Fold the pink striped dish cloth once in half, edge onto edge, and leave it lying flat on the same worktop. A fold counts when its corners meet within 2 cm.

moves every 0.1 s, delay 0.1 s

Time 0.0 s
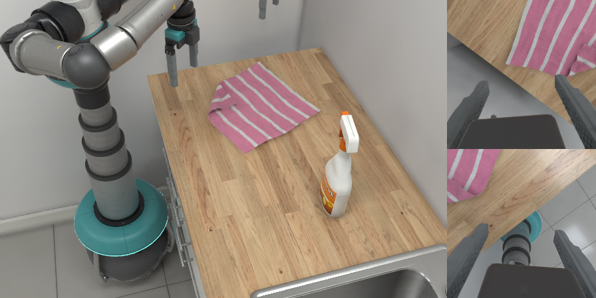C547 R476698501499600500451499413080e433653451 L536700580501600500450501413080e484655622

hold
R501501502500497500500
R504502505501492500492
R508504510502484499500
R513506515503476498488
R516509518504470498500
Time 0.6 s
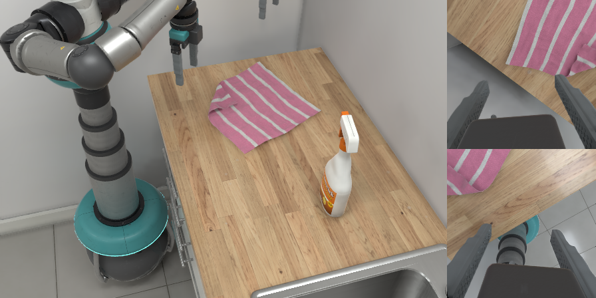C547 R479699505500600503471502404067e437655453 L536700580501600500450501413080e484655622

R518512521504467498494
R519515522504466497500
R520517523504466495493
R520520523503466495500
R521523524503466495494
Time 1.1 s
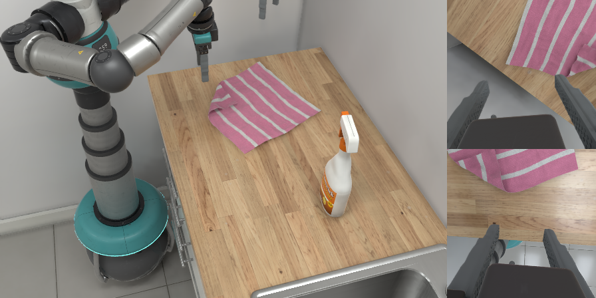C547 R488707516502599510527509404054e443662459 L536700580501600500450501413080e484655622

R522527525503466494500
R523531526503466493494e512518518
R523534527503466493500
R523537527503467493496
R522540526502470493500
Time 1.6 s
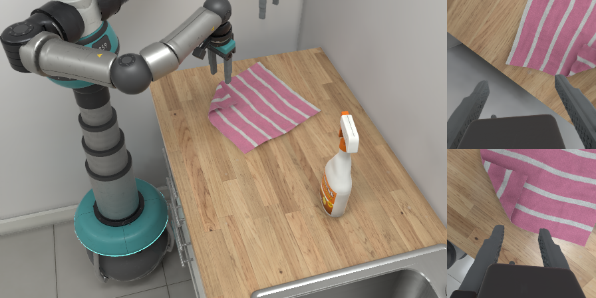C547 R500723530503598518579509439038e451672469 L536700580501600500450501413080e484655622

R521542524502473492500
R517541522502478493500
R513538518501484495500
R509529512500490497500
R505520507500495498497
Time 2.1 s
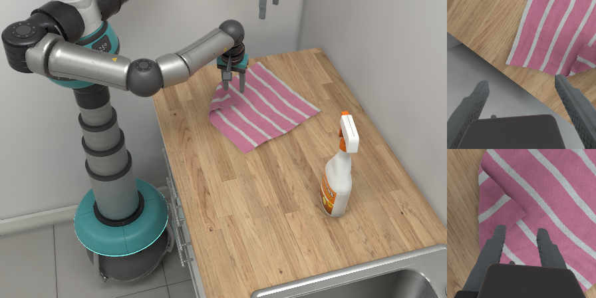C547 R510745542505597523597501477038e455687484 L536700581501600500450501413080e484655622

R502510503
R500504501
hold
hold
hold
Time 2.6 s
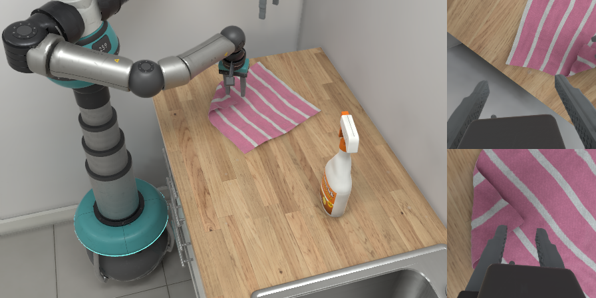C547 R510747543506597523598500478035e455688485 L536700580501600500450501413080e484655622

hold
R500504501
R500508502
R499514503
R499517504
R499518505
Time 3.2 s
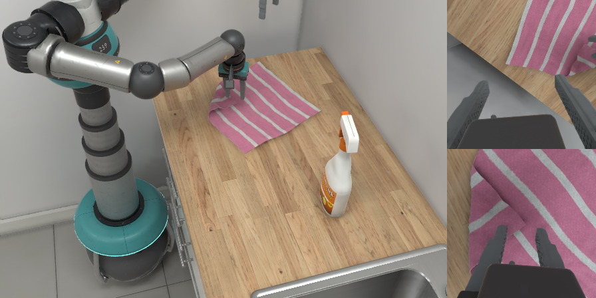C547 R510752544506597523598500478035e455690486 L536700580501600500450501413080e484655622

R500517505e499506505
R500513503e500503504
R500508501
hold
hold
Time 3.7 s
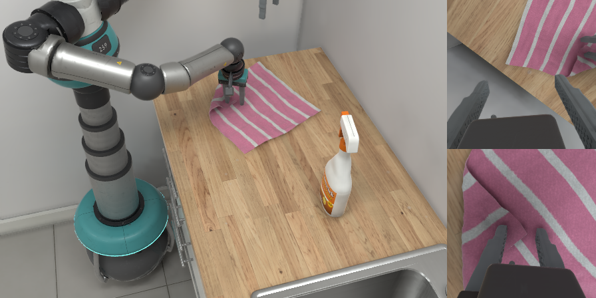C547 R510759545506597523598500478035e455693488 L536700580501600500450501413080e484655622

hold
R500502501
R501503502
R500503502
R500501501
hold
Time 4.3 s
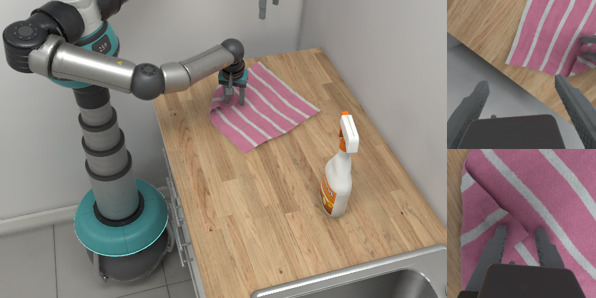C547 R510759546506597523598500478034e455694489 L536700580501600500450501413080e484655622

hold
R499500500500500500494
R498500500500500500487
R498500500
R498500501500500500490
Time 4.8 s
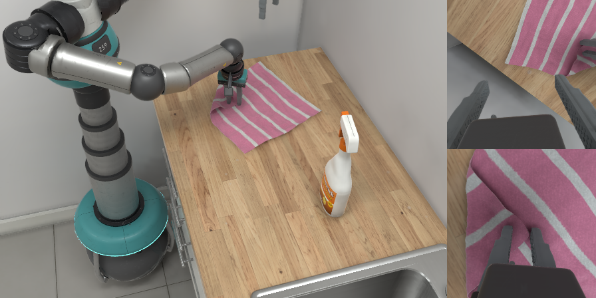C547 R509759546506597523598500478022e455694488 L536700580501600500450501413080e484655622

R498500501500500500490
R497500501500500500495
hold
R498501500500500500495
R497501500
